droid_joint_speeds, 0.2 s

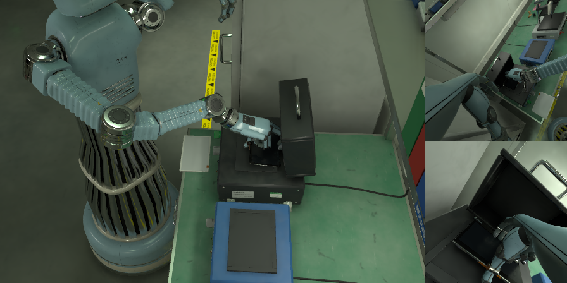R joints 86 12 -84 79 38 -44 62, 532 264 932, 3 3 -100, 71 71 4, 94, tips 16 31 127, 26 140 126, 7 143 126, -9 62 64, -21 61 56. L joints 26 126 35 112 130 -107 63, 267 257 1333, -39 -14 -91, -85 -31 42, 108, tips 16 -23 126, 25 -155 127, 6 -155 127, -11 -156 122, -28 -156 103. Torso joints 413. Camera 1215 -523 2115, -51 43 -75, 66 75 -2

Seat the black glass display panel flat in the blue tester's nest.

[0.00, 0.01, 0.00, 0.02, -0.01, -0.01, 0.01, 0.26, 0.000, -0.029, -0.006, 0.001, 0.027, -0.006, 0.000, 0.031, -0.010, 0.004, 0.001, 0.010, -0.001, 0.001, 0.012, 0.00, 0.00, 0.00, 0.00, 0.00, 0.00, 0.00, 0.00, 0.000, 0.000, 0.000, 0.000, 0.000, 0.000, 0.000, 0.000, 0.000, 0.000, 0.000, 0.000, 0.000, 0.000, 0.000, 0.000]
